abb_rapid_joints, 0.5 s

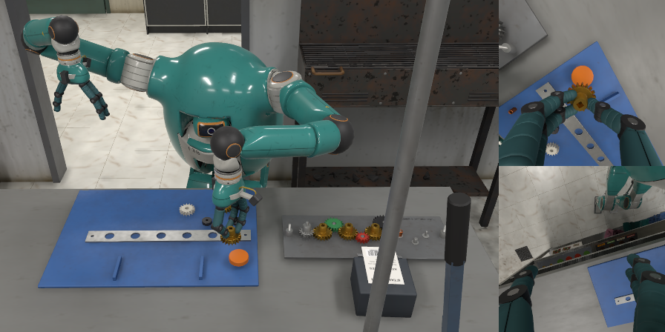R joints 138 111 -73 131 128 -108 -34, 301 -319 211, 0 0 -100, 0 100 0, 126, tips 0 -75 146, 12 74 147, -12 74 147. L joints 110 61 -62 86 -86 102 30, 570 199 103, 2 0 -100, 94 -35 2, 12, tips 0 15 145, 12 -15 147, -12 -12 146. Torso joints 390. Base. Camera 1439 471 902, -80 -21 -56, -25 97 0
T_ROB_R: MoveAbsJ [137.8,111.1,-72.5,131.4,128.1,-107.5,-33.5], vmax, fine, tool0;
T_ROB_R: g_MoveTo 126.1;
T_ROB_R: Set_thumb [0.0,-74.9,145.6];
T_ROB_R: Set_index [11.5,73.7,146.7];
T_ROB_R: Set_middle [-11.5,73.7,146.7];
T_ROB_L: MoveAbsJ [109.6,61.5,-61.7,86.3,-85.8,102.1,30.1], vmax, fine, tool0;
T_ROB_L: g_MoveTo 11.5;
T_ROB_L: Set_thumb [0.0,14.8,144.8];
T_ROB_L: Set_index [11.5,-15.2,146.8];
T_ROB_L: Set_middle [-11.5,-12.5,145.9];
Set_torso [389.9];
Set_base [0.0,0.0,0.0];

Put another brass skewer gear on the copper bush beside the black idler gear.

T_ROB_R: MoveAbsJ [137.9,111.1,-72.5,131.4,128.1,-107.6,-33.5], vmax, fine, tool0;
T_ROB_R: Set_index [11.5,73.6,146.8];
T_ROB_R: Set_middle [-11.5,73.6,146.8];
T_ROB_L: MoveAbsJ [98.5,86.8,-56.1,100.2,-79.8,99.5,16.7], vmax, fine, tool0;
T_ROB_L: g_MoveTo 0.0;
T_ROB_L: Set_thumb [0.0,0.1,138.1];
T_ROB_L: Set_index [11.5,-0.3,140.9];
T_ROB_L: Set_middle [-11.5,-3.3,142.4];
